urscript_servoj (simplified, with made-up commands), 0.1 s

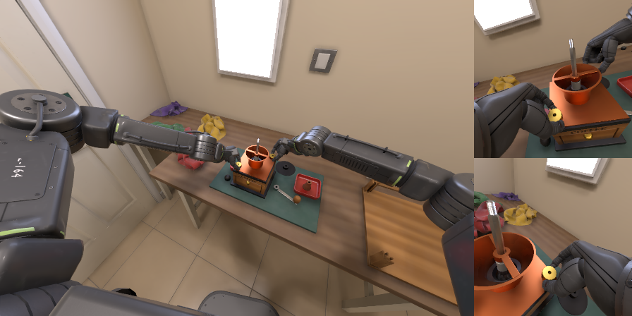R joints 82 36 -92 89 68 -43 62, 611 -50 129, -8 42 -91, 99 15 -2, 9, tips 12 24 104, 14 55 105, 5 36 56, -8 33 51, -18 33 46. L joints 107 41 -126 113 47 -36 109, 539 82 129, 0 -42 -91, -100 -2 1, 9, tips 14 -25 104, 14 -56 105, 6 -37 58, -8 -33 51, -17 -33 47. Torso joints 701. Base. Camera 135 15 574, 70 13 -70, 18 -98 0
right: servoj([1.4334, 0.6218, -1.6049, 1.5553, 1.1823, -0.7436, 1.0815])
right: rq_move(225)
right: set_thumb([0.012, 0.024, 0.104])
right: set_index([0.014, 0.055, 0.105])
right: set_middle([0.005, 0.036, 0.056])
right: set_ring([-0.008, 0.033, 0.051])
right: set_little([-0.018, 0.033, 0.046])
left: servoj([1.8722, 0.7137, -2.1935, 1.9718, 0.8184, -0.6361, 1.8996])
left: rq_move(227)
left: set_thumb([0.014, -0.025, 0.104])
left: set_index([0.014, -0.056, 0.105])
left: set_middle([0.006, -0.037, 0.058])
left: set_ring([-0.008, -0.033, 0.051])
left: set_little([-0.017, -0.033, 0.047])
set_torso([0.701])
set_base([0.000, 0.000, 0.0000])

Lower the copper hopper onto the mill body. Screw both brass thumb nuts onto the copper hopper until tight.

right: servoj([1.4067, 0.6005, -1.5876, 1.6826, 0.7970, -0.9709, 1.6711])
right: rq_move(255)
right: set_thumb([0.014, 0.037, 0.101])
right: set_index([0.015, 0.040, 0.101])
right: set_middle([0.005, 0.036, 0.055])
right: set_ring([-0.008, 0.033, 0.049])
right: set_little([-0.017, 0.033, 0.044])
left: servoj([1.9465, 0.6864, -2.3249, 1.8340, 1.3747, -0.2797, 1.1407])
left: rq_move(255)
left: set_thumb([0.013, -0.037, 0.100])
left: set_index([0.015, -0.043, 0.101])
left: set_middle([0.006, -0.037, 0.056])
left: set_little([-0.017, -0.033, 0.045])
set_base([0.000, 0.000, 0.0002])
